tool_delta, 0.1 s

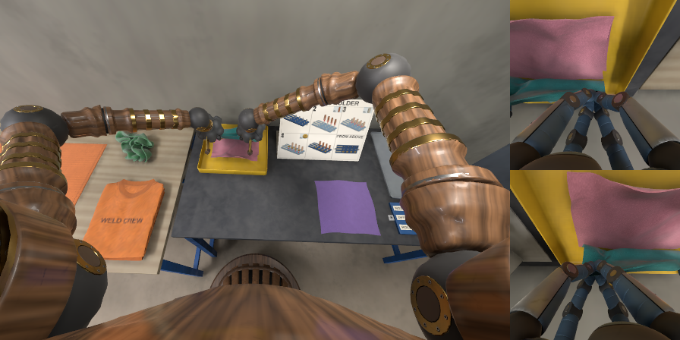R -16 768 674, 2 86 52, -69 -36 63, 2, tips 0 -9 180, 10 -1 183, -2 12 181, -12 3 181. L -203 768 680, 2 86 51, -73 37 -58, 0, tips 0 9 180, 11 3 181, 1 -11 184, -9 -3 183. Base. Camera 847, 0 86 51, 100 0 0

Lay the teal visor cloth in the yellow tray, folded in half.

R516484502499499500498t500531477i451501460m502456463r546496463 L516517502501499500499t500469477i454497461m499553460r551503462 B500500500
